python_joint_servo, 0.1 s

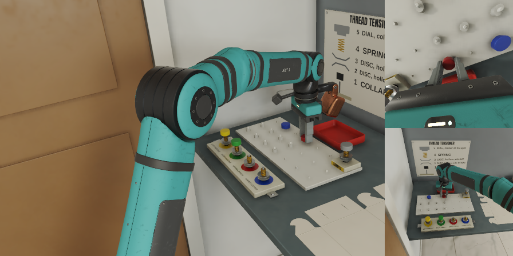R joints -32 24 81 0 74 42, 762 443 29, 0 0 -100, 17 99 0, 29. Camera 163 -444 600, 24 87 -43, 94 -32 -14
arm.servo_j([-0.564, 0.424, 1.422, -0.002, 1.293, 0.730])
arm.gripper.move(0.029)

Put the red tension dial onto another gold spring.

arm.servo_j([-0.572, 0.387, 1.419, -0.002, 1.334, 0.573])
arm.gripper.move(0.021)
